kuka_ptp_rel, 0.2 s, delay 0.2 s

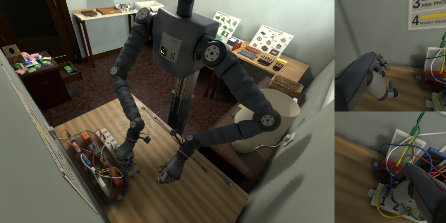R joints 48 -5 -92 61 7 -54 103, 523 173 59, 6 31 -95, 100 -5 5, 0, tips 15 36 124, 16 53 126, 7 45 64, -10 43 56, -22 41 51. L joints 24 71 -77 110 -43 -49 157, 479 335 143, 57 -32 -76, -77 -52 -36, 18, tips 17 -24 106, 17 -70 108, 7 -44 74, -10 -40 66, -21 -39 59. Torso joints 886. Base. Camera 708 497 856, -56 -42 -72, -69 71 12

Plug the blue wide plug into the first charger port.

R: PTP_REL {A1 -1.17, A2 -1.43, A3 0.95, A4 -1.71, A5 -1.57, A6 -2.27, A7 2.78}
L: PTP_REL {A1 0.01, A2 0.00, A3 0.01, A4 -0.04, A5 0.01, A6 0.05, A7 0.02}
L: GRIP(17.6)
